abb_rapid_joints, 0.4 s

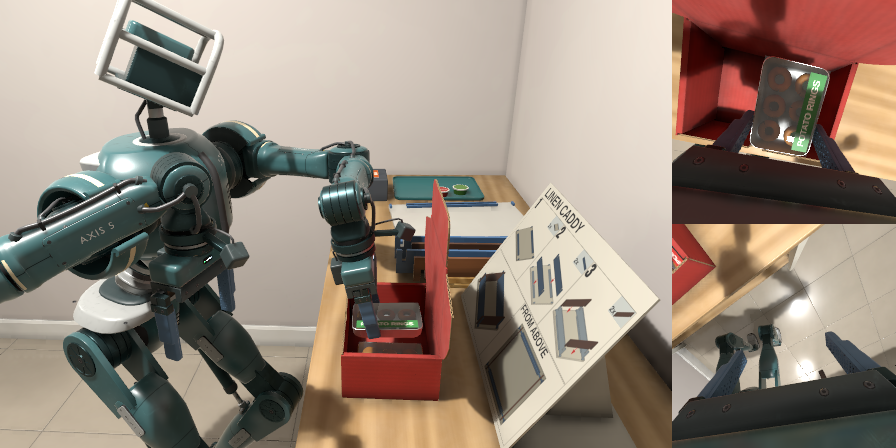R joints 113 73 -86 124 111 -107 54, 331 -299 186, 0 0 -100, 0 -100 0, 110. L joints 94 -5 -85 69 78 -98 91, 504 -78 108, 21 9 -97, 33 -94 -2, 79. Torso joints 279. Base. Camera 736 -756 587, -37 84 -40, 92 39 -2
T_ROB_R: MoveAbsJ [112.6,73.0,-85.7,123.9,110.9,-107.3,54.5], vmax, fine, tool0;
T_ROB_R: g_MoveTo 110.0;
T_ROB_L: MoveAbsJ [93.9,-4.8,-84.5,68.6,78.3,-97.8,91.3], vmax, fine, tool0;
T_ROB_L: g_MoveTo 79.3;
Set_torso [279.3];
Set_base [0.0,0.0,0.0];

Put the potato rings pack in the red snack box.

T_ROB_L: MoveAbsJ [88.7,-4.4,-87.4,68.4,74.2,-93.5,91.3], vmax, fine, tool0;
T_ROB_L: g_MoveTo 73.4;
